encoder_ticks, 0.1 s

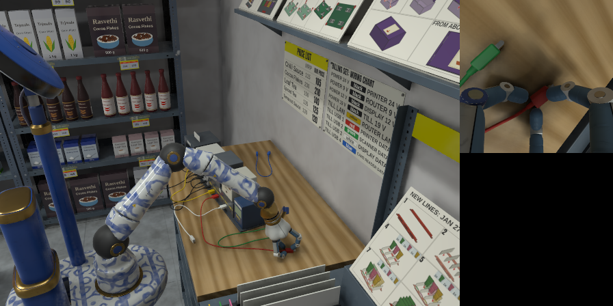R joints -13 42 -39 91 35 37 47, 638 -158 855, 34 -16 -93, 4 -98 18, 27, tips 0 -21 133, 20 12 134, -18 10 133. Torso joints 439. Base. Camera 31 -994 1790, 37 81 -46, 90 -43 -2
1901,2521,1607,3081,2447,2466,2587,27,0,-21,133,20,12,134,-18,10,133,439,0,0,2048

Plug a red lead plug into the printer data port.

1890,2498,1618,3136,2462,2384,2565,17,0,-16,133,14,9,133,-14,9,133,439,0,0,2048
